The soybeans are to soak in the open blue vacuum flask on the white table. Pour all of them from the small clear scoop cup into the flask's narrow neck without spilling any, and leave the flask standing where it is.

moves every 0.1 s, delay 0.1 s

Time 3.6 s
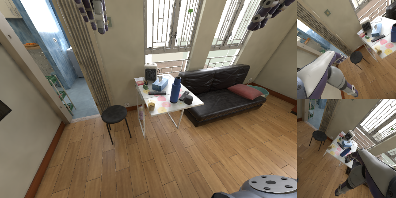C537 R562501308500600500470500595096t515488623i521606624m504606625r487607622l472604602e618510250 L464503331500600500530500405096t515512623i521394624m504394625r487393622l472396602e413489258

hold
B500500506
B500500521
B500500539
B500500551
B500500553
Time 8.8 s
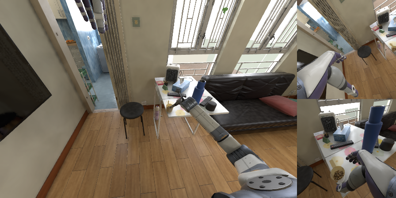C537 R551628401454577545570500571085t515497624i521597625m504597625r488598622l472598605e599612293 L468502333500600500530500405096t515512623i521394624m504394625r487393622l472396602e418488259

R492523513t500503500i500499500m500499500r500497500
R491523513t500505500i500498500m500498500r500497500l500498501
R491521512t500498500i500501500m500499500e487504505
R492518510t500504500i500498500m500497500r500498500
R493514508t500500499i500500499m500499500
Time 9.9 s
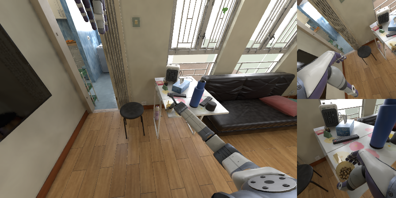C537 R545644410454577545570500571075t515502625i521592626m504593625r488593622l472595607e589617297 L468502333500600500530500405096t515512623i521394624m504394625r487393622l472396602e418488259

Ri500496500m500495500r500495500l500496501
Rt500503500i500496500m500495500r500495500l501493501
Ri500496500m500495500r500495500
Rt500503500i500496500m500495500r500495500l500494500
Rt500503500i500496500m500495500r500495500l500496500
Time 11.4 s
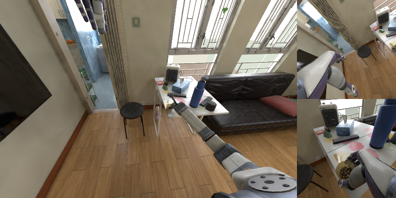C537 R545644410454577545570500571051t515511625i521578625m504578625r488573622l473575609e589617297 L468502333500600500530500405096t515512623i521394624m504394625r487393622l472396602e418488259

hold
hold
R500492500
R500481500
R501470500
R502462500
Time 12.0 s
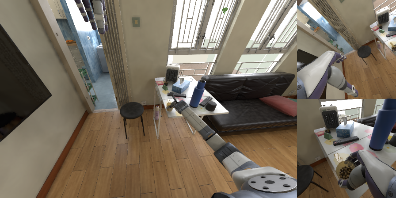C537 R545639410454577545570500571050t515511625i521577625m504577625r488572622l473573609e589616297 L468502333500600500530500405096t515512623i521394624m504394625r487393622l472396602e418488259

R505455501e509484511
R507449502e510481513
R512447502e510480513
R515447502e509479513
R519448503500500498500e510477513
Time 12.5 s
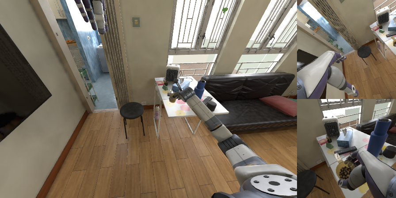C537 R548616410454577545570500571050t515511625i521577625m504577625r488572622l473573609e593609303 L468502333500600500530500405096t515512623i521394624m504394625r487393622l472396602e418488259

R522450504499500496500
R527452505498500494500
R530454506497500491500
R533457507497500487500
R535460507496500484500
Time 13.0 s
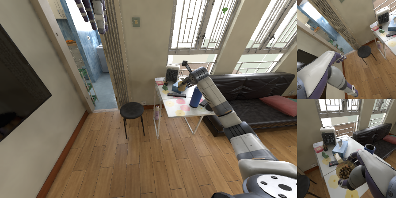C537 R563588413463583543570494571050t515511625i521577625m504577625r488572622l473573609e597595311 L468502333500600500530500405096t515512623i521394624m504394625r487393622l472396602e418488259

R536465507495500482500
R537470508495500482500
R537475508496500482500
R536479508496500481500
R536483508495501481500
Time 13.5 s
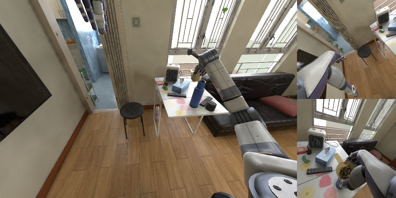C537 R584572417492593535565478573050t515511625i521577625m504577625r488572622l473573609e599580317 L468502333500600500530500405096t515512623i521394624m504394625r487393622l472396602e418488259

R536488508495501482500
R536493509496500482500
R535498509496500481500
R534504509495500481500i499494500r500498499e503493499
R532511509496500483500e505495498
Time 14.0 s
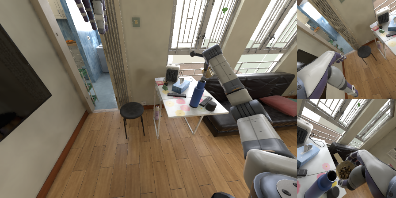C537 R604568421524593527556464575050t515511625i521577625m504577625r488572622l473573609e599572319 L468502333500600500530500405096t515512623i521394624m504394625r487393622l472396602e418488259

R525519508497500486500
R516525507498500489500
R506524505498500494500t500514499i500492499r500499500l500499500
R500518503
R498510501500500499500
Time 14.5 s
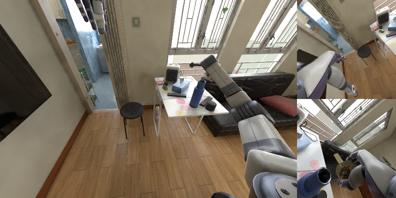C537 R614577424542588522548458577050t515511625i521577626m504577625r488571621l473573609e600573318 L468502333500600500530500405096t515512623i521394624m504394625r487393622l472396602e418488259

hold
hold
hold
hold
hold
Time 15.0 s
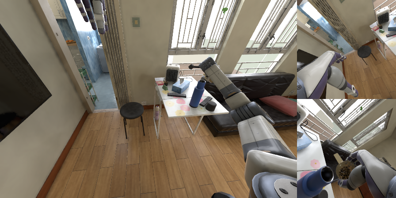C537 R614580425543588522548458577050t515511625i521577626m504577625r487571621l472572609e600574318 L468502333500600500530500405096t515512623i521394624m504394625r487393622l472396602e418488259

R499500500499500497500
R499502501499500494500
R499504502498500492500
R500504502498500492500
R500504502498500492500
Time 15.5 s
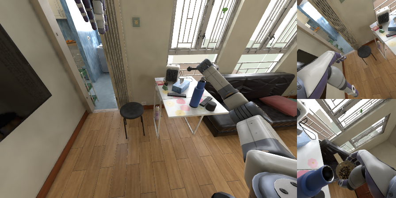C537 R614581425549585520545455578050t515511625i521577626m504577625r487571621l472572609e599574318 L468502333500600500530500405096t515512623i521394624m504394625r487393622l472396602e418488259

R501504501498500492500
R500503501498500492500
R499503501498500492500
R498502501498500493500
R498502501498500494500
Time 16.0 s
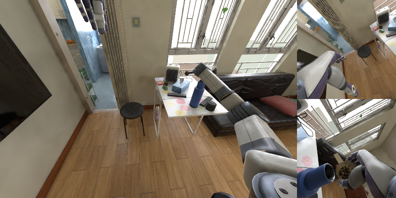C537 R614582426562577517537452579050t515511625i521577626m504577625r487571621l472572609e598575319 L468502333500600500530500405096t515512623i521394624m504394625r487393622l472396602e418488259

R498501501498500494500
R499501500498500494500
R499500500499500495500
R499500500499500496500
R498500500499500497500
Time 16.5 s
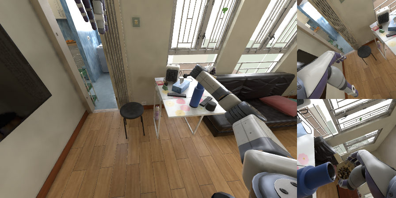C537 R614583426569570515532451581050t515511625i521577626m504577625r487571621l472572609e596576320 L468502333500600500530500405096t515512623i521394624m504394625r487393622l472396602e418488259

R498500500499500497500
hold
hold
hold
hold
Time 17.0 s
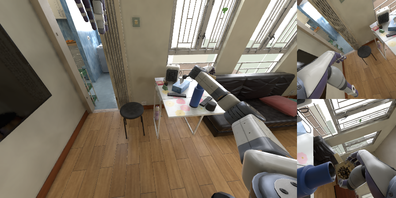C537 R613583426572568514531451581050t515511625i521577626m504577625r487571621l472572609e596576320 L468502333500600500530500405096t515512623i521394624m504394625r487393622l472396602e418488259

hold
hold
R500500500500500499500
R500500500499500497500
R499501500499500497500
R499501501499500497500
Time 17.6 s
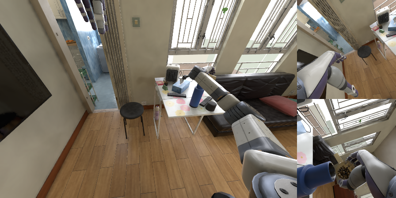C537 R613583426573567514529451582050t515511625i521577626m504577625r487571621l472572609e596576320 L468502333500600500530500405096t515512623i521394624m504394625r487393622l472396602e418488259

hold
R500500500500500497500
R500500500500500497500
R500501500499500497500
R499500500499500498500
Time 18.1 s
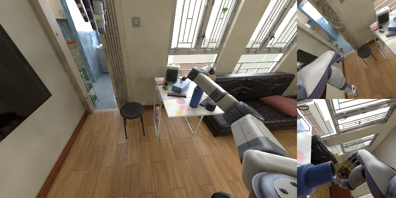C537 R613583426576563513527450582050t515511625i521577626m504577625r487571621l472572609e595576321 L468502333500600500530500405096t515512623i521394624m504394625r487393622l472396602e418488259

R499500500499500498500
R500500501499500498500
R500500500500500498500
R500500500500500498500
R500501500499500498500
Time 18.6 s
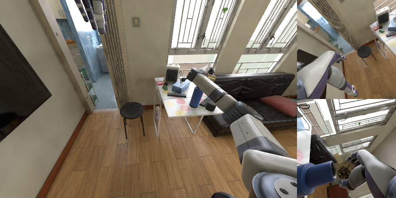C537 R613583426579560513525450583050t515511625i521577626m504577625r487571621l472572609e595577321 L468502333500600500530500405096t515512623i521394624m504394625r487393622l472396602e418488259

R500501500499500498500
R499500500
R499500500500500498500
hold
hold
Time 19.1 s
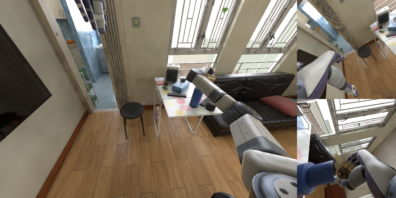C537 R613583426581558512523450583050t515511625i521577626m504577625r487571621l472572609e594577321 L468502333500600500530500405096t515512623i521394624m504394625r487393622l472396602e418488259

R499499500499500499500
R499499500499500498500
hold
R500500500500500499500
R500500500500500499500
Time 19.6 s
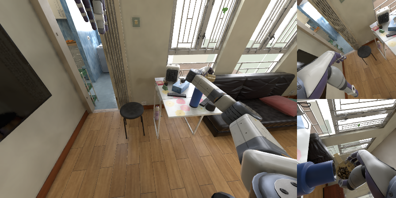C537 R613583426582556512523450584050t515511625i521577626m504577625r487571621l472572609e594577321 L468502333500600500530500405096t515512623i521394624m504394625r487393622l472396602e418488259

R499500500
R499500500500500499500
hold
R500500500500500499500
hold
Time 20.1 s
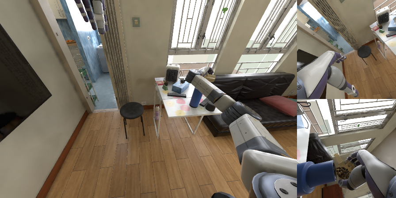C537 R613583426583555511522450584050t515511625i521577626m504577625r487571621l472572609e594577321 L468502333500600500530500405096t515512623i521394624m504394625r487393622l472396602e418488259

R499500500499500499500
hold
hold
R500499500500500499500
hold
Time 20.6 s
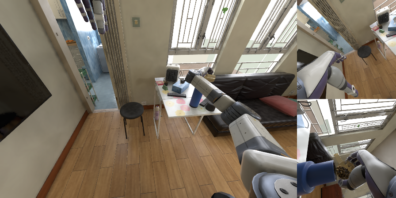C537 R613583426583554511521450584050t515511625i521577626m504577625r487571621l472572609e593577321 L468502333500600500530500405096t515512623i521394624m504394625r487393622l472396602e418488259

hold
hold
R499500500500500499500
hold
hold
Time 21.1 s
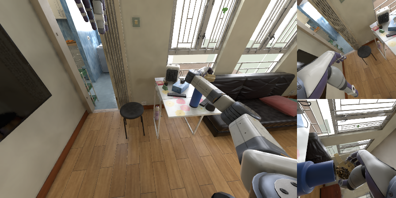C537 R613583426584553511520450584050t515511625i521577626m504577625r487571621l472572609e593577321 L468502333500600500530500405096t515512623i521394624m504394625r487393622l472396602e418488259

hold
R500500500500500499500
hold
R500500500499500499500
hold
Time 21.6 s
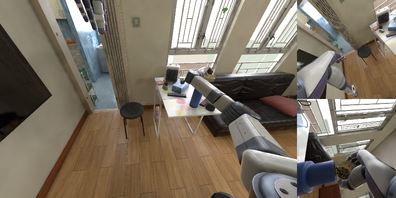C537 R613583426585552511520450584050t515511625i521577626m504577625r487571621l472572609e593577322 L468502333500600500530500405096t515512623i521394624m504394625r487393622l472396602e418488259

hold
hold
R499499500500500499500
hold
R500500500500500499500
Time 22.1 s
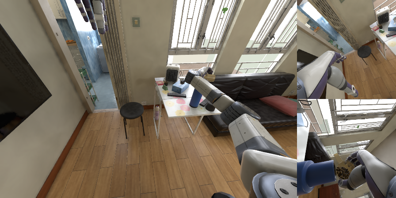C537 R612583426585551511519450585050t515511625i521577626m504577625r487571621l472572609e593577322 L468502333500600500530500405096t515512623i521394624m504394625r487393622l472396602e418488259

R500500500
hold
R500500500500500499500
hold
hold
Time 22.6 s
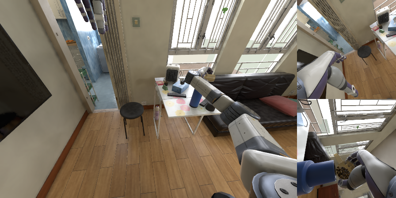C537 R613583426586550511519450585050t515511625i521577626m504577625r487571621l472572609e593577322 L468502333500600500530500405096t515512623i521394624m504394625r487393622l472396602e418488259

R499499500
R499499500499500499500
hold
hold
hold
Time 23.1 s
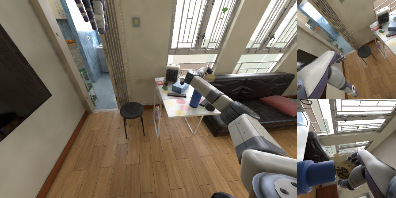C537 R612583427587549510518450585050t515511625i521577626m504577625r487571621l472572609e593577322 L468502333500600500530500405096t515512623i521394624m504394625r487393622l472396602e418488259

R500500500500500499500
hold
hold
R500500500500500499500
hold
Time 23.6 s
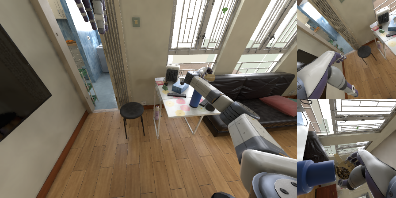C537 R612583427587548510518450585050t515511625i521577626m504577625r487571621l472572609e593577322 L468502333500600500530500405096t515512623i521394624m504394625r487393622l472396602e418488259

hold
hold
R499500500500500499500
hold
hold
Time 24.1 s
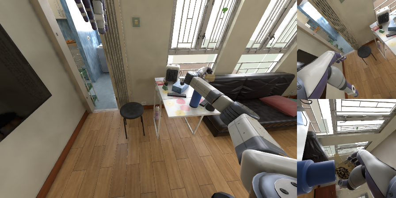C537 R612583427588547510517450585050t515511625i521577626m504577625r487571621l472572609e593577322 L468502333500600500530500405096t515512623i521394624m504394625r487393622l472396602e418488259

hold
R500499500499500499500
hold
R500499500500500499500
R500500500
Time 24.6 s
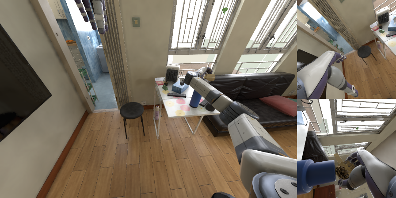C537 R612583427588546510516451585050t515511625i521577626m504577625r487571621l472572609e592577322 L468502333500600500530500405096t515512623i521394624m504394625r487393622l472396602e418488259

hold
R500500500500500499500
hold
R499500500
hold
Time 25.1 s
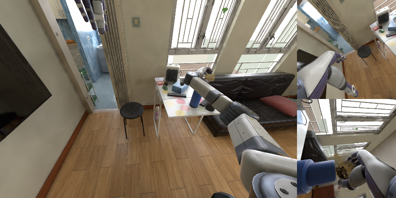C537 R612583427589545510516450585050t515511625i521577626m504577625r487571621l472572609e592578322 L468502333500600500530500405096t515512623i521394624m504394625r487393622l472396602e418488259

R500500500499500499500
hold
hold
hold
hold
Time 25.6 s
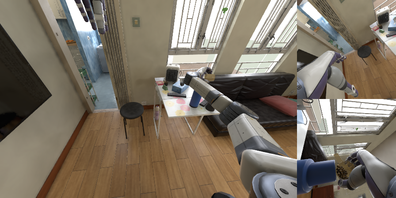C537 R612583427589544510515451586050t515511625i521577626m504577625r487571621l472572609e592578322 L468502333500600500530500405096t515512623i521394624m504394625r487393622l472396602e418488259

hold
hold
R499500500
hold
hold
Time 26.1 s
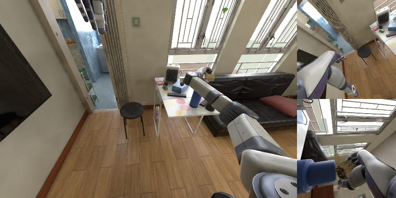C537 R612583427589544510515451586050t515511625i521577626m504577625r487571621l472572609e592578322 L468502333500600500530500405096t515512623i521394624m504394625r487393622l472396602e418488259

R499500500500500499500
hold
hold
hold
R500499500500500499500
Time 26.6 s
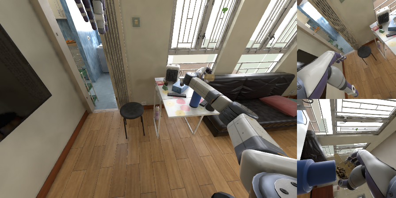C537 R612583427590543510515451586050t515511625i521577626m504577625r487571621l472572609e592578322 L468502333500600500530500405096t515512623i521394624m504394625r487393622l472396602e418488259

hold
hold
R500500500500500499500
hold
hold
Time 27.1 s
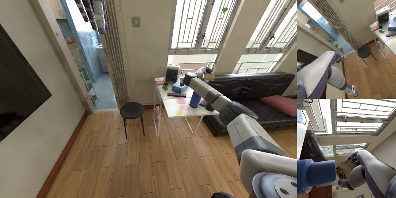C537 R612582427590542510514450586050t515511625i521577626m504577625r487571621l472572609e592578322 L468502333500600500530500405096t515512623i521394624m504394625r487393622l472396602e418488259

R499500500499500499500
hold
hold
R500499500500500499500
hold
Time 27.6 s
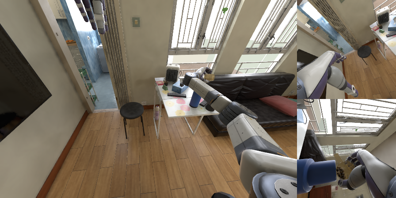C537 R612583427591541509514451586050t515511625i521577626m504577625r487571621l472572609e592578322 L468502333500600500530500405096t515512623i521394624m504394625r487393622l472396602e418488259

R500500500500500499500
hold
R499500500500500499500
R499500500
R499500500500500499500
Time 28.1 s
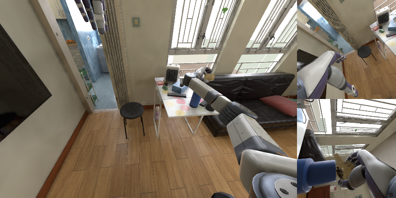C537 R611582427591540509513451586050t515511625i521577626m504577625r487571621l472572609e591578322 L468502333500600500530500405096t515512623i521394624m504394625r487393622l472396602e418488259

R500500500499500499500
R500500500499500499500
R500500500500500499500
R499500500500500499500
R499500500500500499500
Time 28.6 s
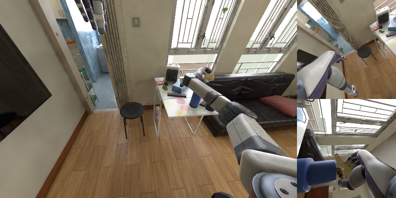C537 R611582427592538509512451586050t515511625i521577626m504577625r487571621l472572609e591578322 L468502333500600500530500405096t515512623i521394624m504394625r487393622l472396602e418488259

R499500500500500498500
hold
R500500500499500499500
R500500501499500499500
hold
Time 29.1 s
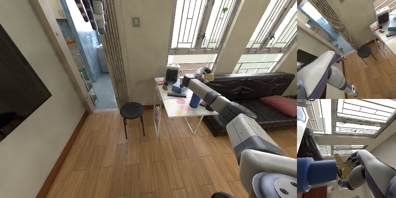C537 R611582427593536509511451587050t515511625i521577626m504577625r487571621l472572609e591578323 L468502333500600500530500405096t515512623i521394624m504394625r487393622l472396602e418488259

R499500500500500499500
R499500500500500499500
R500500500500500498500
R500500500
R500500500499500499500
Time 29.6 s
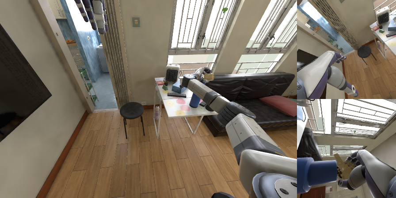C537 R611582427594533509509451587050t515511625i521577626m504577625r487571621l472572609e591578323 L468502333500600500530500405096t515512623i521394624m504394625r487393622l472396602e418488259

R499500500499500499500
R499500500500500498500
R499500500500500498500
hold
R500500500499500499500
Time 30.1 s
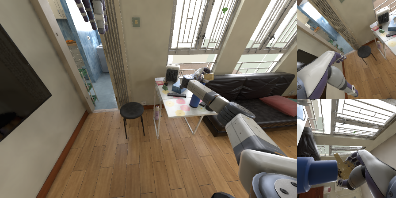C537 R611582427595531508508452587050t515511625i521577626m504577625r487571621l472572609e590579323 L468502333500600500530500405096t515512623i521394624m504394625r487393622l472396602e418488259

R500500500499500498500
hold
R499500500500500499500e501497500
R499500500500500498500
hold
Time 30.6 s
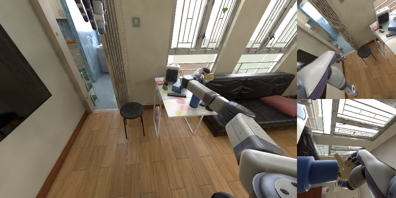C537 R610582427595529508507452588050t515511625i521577626m504577625r487571621l472572609e590578323 L468502333500600500530500405096t515512623i521394624m504394625r487393622l472396602e418488259

R499500500499500499500
R499500500499500499500
R499500500500500498500
R500500500500500498500
R500500500499500498500
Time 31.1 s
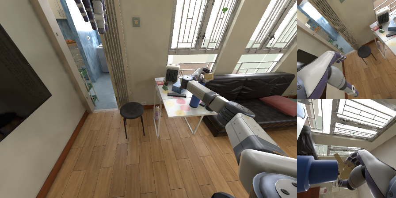C537 R610582427596526508506453588050t515511625i521577626m504577625r487571621l472572609e590578323 L468502333500600500530500405096t515512623i521394624m504394625r487393622l472396602e418488259

R500500500499500498500
R499500500500500498500
R499500500500500498500
R499500500499500498500
R499501500499500498500
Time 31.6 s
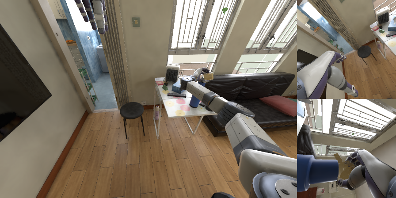C537 R610582427597523508504454588050t515511625i521577626m504577625r487571621l472572609e590578323 L468502333500600500530500405096t515512623i521394624m504394625r487393622l472396602e418488259

R499501501500500497500
R500501500500500497500
R500500500499500497500
R499500500499500497500
R499500500499500497500
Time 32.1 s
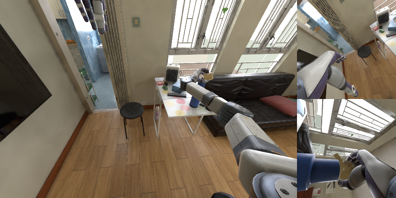C537 R610582427598518507501455589050t515511625i521577626m504577625r487571621l472572609e589579323 L468502333500600500530500405096t515512623i521394624m504394625r487393622l472396602e418488259

R499501500499500497500
R499501501499500496500
R498501501499500496500
hold
hold
